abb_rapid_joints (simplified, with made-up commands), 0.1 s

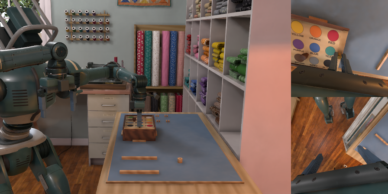R joints 114 24 -85 108 -65 96 -93, 350 -39 267, 0 0 -100, 0 100 0, 110. L joints 87 102 -89 122 -91 87 63, 295 448 96, 0 0 -100, 67 -74 0, 13. Torso joints 320. Base. Camera 1271 -649 560, -63 74 -22, 76 65 1
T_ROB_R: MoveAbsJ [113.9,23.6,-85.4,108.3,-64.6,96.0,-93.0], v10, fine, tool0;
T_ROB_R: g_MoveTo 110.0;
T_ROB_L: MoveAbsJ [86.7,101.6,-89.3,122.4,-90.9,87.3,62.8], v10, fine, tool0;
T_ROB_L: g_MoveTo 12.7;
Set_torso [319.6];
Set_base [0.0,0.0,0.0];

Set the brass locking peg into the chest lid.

T_ROB_R: MoveAbsJ [113.9,23.5,-85.4,108.1,-64.6,96.1,-93.1], v10, fine, tool0;
T_ROB_L: MoveAbsJ [86.3,101.6,-89.9,122.4,-91.3,86.5,62.9], v30, fine, tool0;
T_ROB_L: g_MoveTo 27.7;
